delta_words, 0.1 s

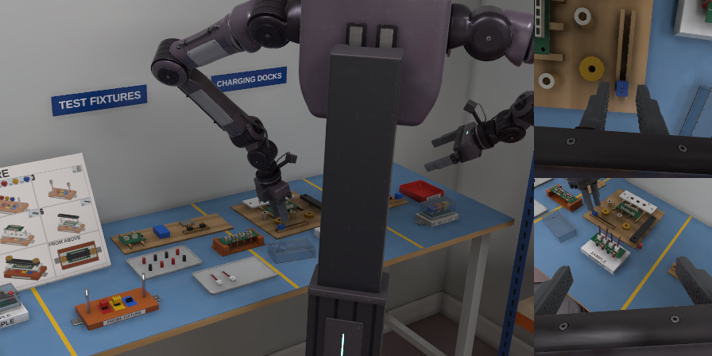R 450 642 1751, -76 52 39, 32 -22 92, 110. L 59 866 1833, 26 95 18, 56 0 -83, 28. Base. Camera 922, 1 38 93, 100 -2 0

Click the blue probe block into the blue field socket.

R away 1 tipaway 0 L down 8 away 1 tipaway 0 B500500500
